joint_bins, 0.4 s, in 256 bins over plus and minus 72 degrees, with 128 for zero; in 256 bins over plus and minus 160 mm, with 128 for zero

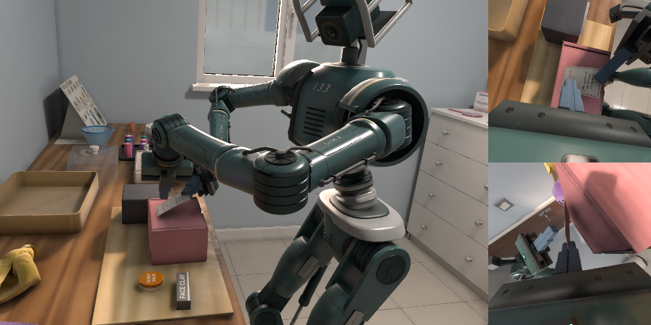R joints 70 52 -111 124 -53 -24 45, 413 -25 143, 53 82 -21, -36 0 -93, 0. L joints 77 31 -81 97 -88 66 -29, 473 8 160, 3 -50 -86, -100 0 -3, 0. Torso joints 409. Base. Camera 534 935 545, -25 -92 -31, -97 24 7

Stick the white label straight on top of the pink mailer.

118 127 131 124 114 125 130 0 125 123 126 124 124 125 129 1 128 128 128 128
